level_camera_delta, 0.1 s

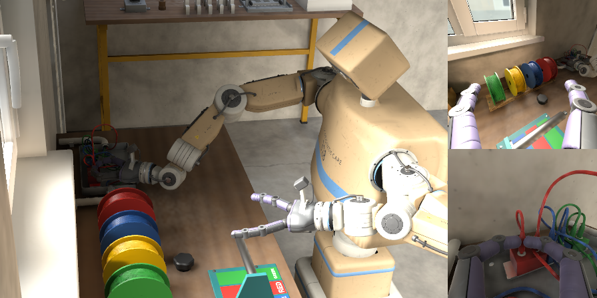R -330 1031 1713, -98 4 21, 21 0 98, 2, tips 0 -9 129, 0 9 130. L 86 842 1222, -93 22 29, 30 1 95, 126, tips 0 75 146, 0 -74 147. Base. Camera 1090, 2 49 87, 100 -4 0

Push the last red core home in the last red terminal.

R503516499500500499498t500520485i500470474 L500500500500500500500 B500500500
